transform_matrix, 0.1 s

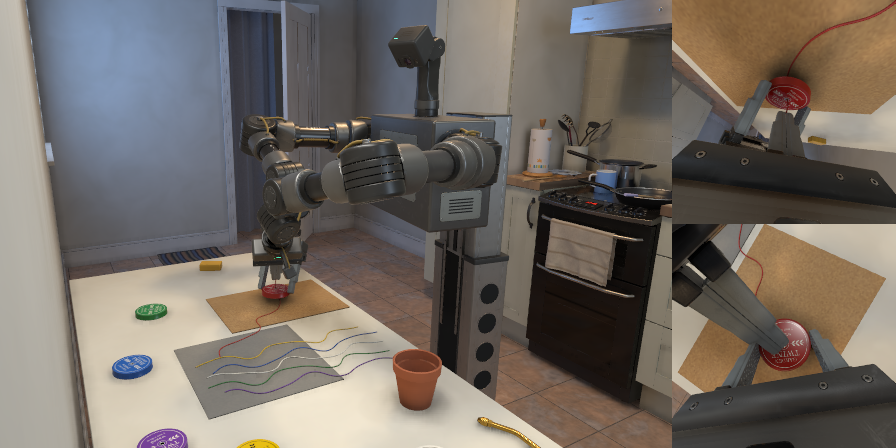R 484 56 32, 32 38 -87, 77 -64 0, 69. L 487 69 69, -10 -61 -79, 99 -17 0, 0. Base. Camera 768 1237 503, -34 -91 -25, -94 35 0
right matrix: 0.550 0.771 0.321 0.484 0.668 -0.637 0.385 0.056 0.501 0.003 -0.865 0.032; gripper: 0.069
left matrix: 0.131 0.986 -0.105 0.487 0.778 -0.168 -0.606 0.069 -0.615 -0.002 -0.789 0.069; gripper: 0.000
base: 0.000 0.000 0.000

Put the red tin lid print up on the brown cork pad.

right matrix: 0.551 0.771 0.321 0.484 0.668 -0.637 0.385 0.056 0.501 0.002 -0.866 0.032; gripper: 0.063
left matrix: 0.132 0.986 -0.105 0.487 0.778 -0.169 -0.605 0.070 -0.614 -0.001 -0.789 0.070; gripper: 0.001
